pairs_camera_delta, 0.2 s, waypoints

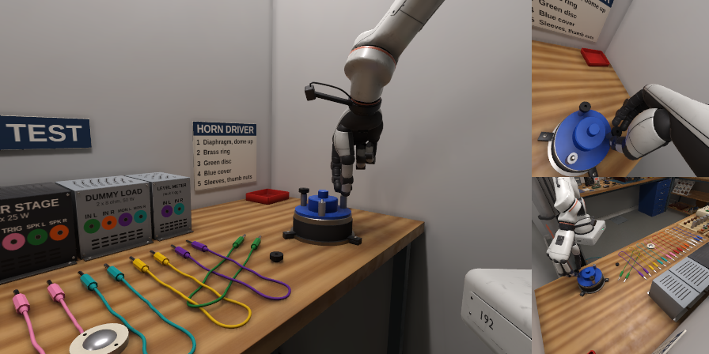R 190 21 713, 0 99 13, 11 -13 98, 21, tips 21 44 177, 34 86 178, 8 87 178, -14 61 79, -31 59 72. Base. Camera 1038, 0 -99 -14

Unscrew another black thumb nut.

position x=+0 y=+0 z=+2 rotation rx=-0.1 ry=+30.6 rz=+3.9 grip=+11 thumb thumb_x=+0 thumb_y=-6 thumb_z=-1 index index_x=+0 index_y=+7 index_z=+0 middle middle_x=+0 middle_y=+5 middle_z=+0 ring ring_x=+0 ring_y=-3 ring_z=+6 little little_x=+1 little_y=-3 little_z=+6 | base forward=+0 left=+0 turn_left=+0.0
